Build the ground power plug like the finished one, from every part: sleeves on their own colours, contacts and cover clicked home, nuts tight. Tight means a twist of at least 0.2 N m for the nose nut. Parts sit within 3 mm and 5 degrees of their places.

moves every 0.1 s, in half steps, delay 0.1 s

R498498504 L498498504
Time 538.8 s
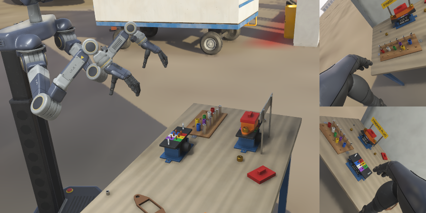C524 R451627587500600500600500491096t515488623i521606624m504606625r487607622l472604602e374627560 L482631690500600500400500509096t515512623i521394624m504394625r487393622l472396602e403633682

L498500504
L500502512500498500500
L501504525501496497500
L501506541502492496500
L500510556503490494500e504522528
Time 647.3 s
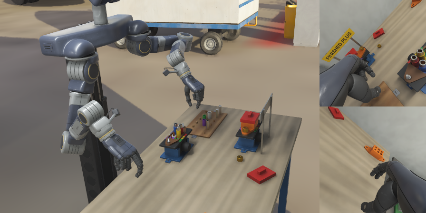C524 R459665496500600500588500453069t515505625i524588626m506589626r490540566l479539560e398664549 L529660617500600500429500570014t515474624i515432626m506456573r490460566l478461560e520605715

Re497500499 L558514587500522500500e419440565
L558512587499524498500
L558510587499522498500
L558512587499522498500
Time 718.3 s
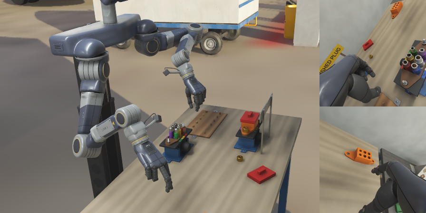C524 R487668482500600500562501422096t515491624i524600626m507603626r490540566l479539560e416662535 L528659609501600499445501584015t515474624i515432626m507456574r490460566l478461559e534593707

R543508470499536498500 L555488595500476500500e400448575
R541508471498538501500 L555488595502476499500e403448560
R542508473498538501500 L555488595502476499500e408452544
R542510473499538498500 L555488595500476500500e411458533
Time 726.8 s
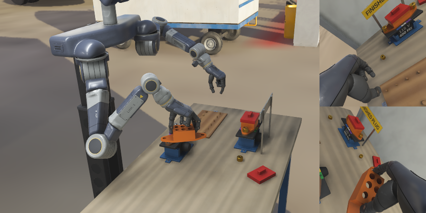C524 R511654544500600499600500506080t515500625i523597627m506594625r490543556l478541551e432657525 L563665668500600500412500547015t515474624i515432626m507456574r490460566l478461559e489587734

R489484553502464499500
R489484553502464499500e518486484
R490484550500464500500
R489484551500464500500
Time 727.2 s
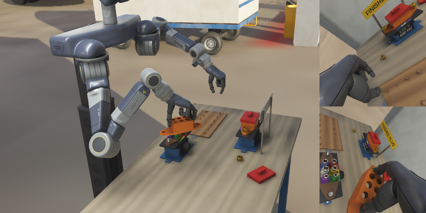C524 R509650557501600499593500537080t515500625i523597627m506594625r490543556l478541551e436654522 L563665668500600500412500547015t515474624i515432626m507456574r490460566l478461559e489587734

R489484551501464502500
R489484553501464502500
R489486553502464499500
R489486551502464499500
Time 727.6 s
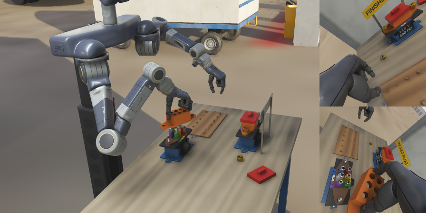C524 R507646568500600499579500561080t515500625i523597627m506594625r490543556l478541551e443650519 L563665668500600500412500547015t515474624i515432626m507456574r490460566l478461559e489587734

R489490551500464500500
R489500551500464500500
R490518550502466499500
R490536546502468499500
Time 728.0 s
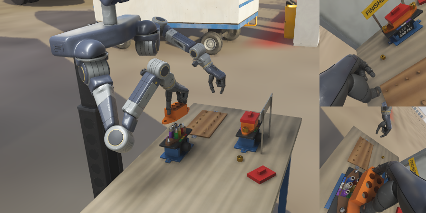C524 R505646580500600499559500581080t515500625i523597627m506594625r490543556l478541551e451647520 L563665668500600500412500547015t515474624i515432626m507456574r490460566l478461559e489587734

R492550531500478500500i501496501m499485499
R493554517500488500500e471526518
R497544506e469522514
R497528499e478516509
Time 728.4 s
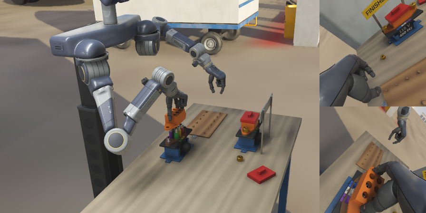C524 R504657586500600500546500589081t515500625i524597627m506594625r490543556l478541551e448652524 L563665668500600500412500547015t515474624i515432626m507456574r490460566l478461559e489587734

R497514499
hold
R497498499
hold
hold
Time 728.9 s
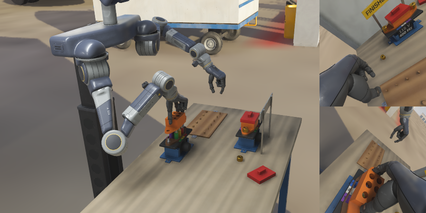C524 R504660586500600500547500588081t515500625i524597627m506594625r490543556l478541551e445654525 L563665668500600500412500547015t515474624i515432626m507456574r490460566l478461559e489587734

hold
R496498497
hold
R496498497
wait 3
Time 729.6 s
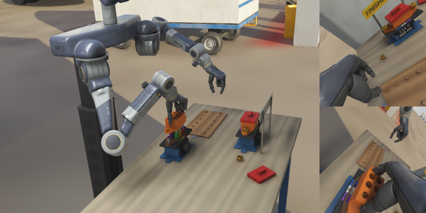C524 R504660586500600500547500588081t515500625i524597627m506594625r490543556l478541551e445654525 L563665668500600500412500547015t515474624i515432626m507456574r490460566l478461559e489587734

R498516496502500504500
R498530496505498506500
R498524496505498504500
R498514496t500518501i499496501
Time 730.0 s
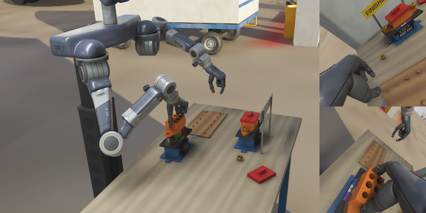C524 R504663586498600502546500589081t515500625i524597627m506594625r490543556l478541551e443656527 L563665668500600500412500547015t515474624i515432626m507456574r490460566l478461559e489587734

R497510499
R497508499
hold
hold
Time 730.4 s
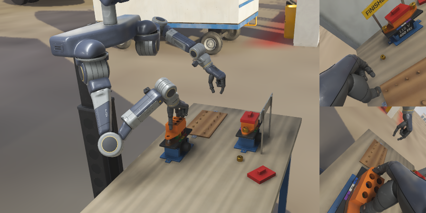C524 R504666586497600502546499589081t515499625i524598627m505593625r490543556l478541551e441657528 L563665668500600500412500547015t515474624i515432626m507456574r490460566l478461559e489587734

hold
R496504500
R496510500
R497510499
R497510499
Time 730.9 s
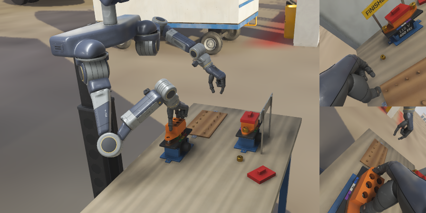C524 R504667586497600502546499589081t515499625i523598627m505593625r490543556l478541551e440658529 L563665668500600500412500547015t515474624i515432626m507456574r490460566l478461559e489587734

R498508501
R497506499
R497506499t499518501m501485500
hold
